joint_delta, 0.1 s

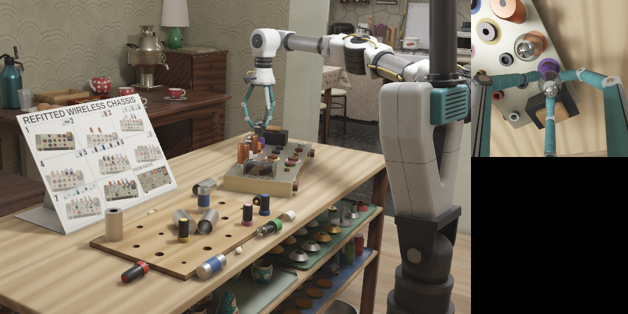R joints 109 29 -113 27 -69 91 -153, 768 -347 123, 0 0 -100, 87 -50 0, 31, tips 0 -21 198, 19 12 198, -19 13 198. Torso joints 250. Base. Camera -417 1094 548, 64 -71 -28, -74 -67 3

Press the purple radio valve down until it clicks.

R501501500502499501501485t500530489i462477482m538475482 B500500500
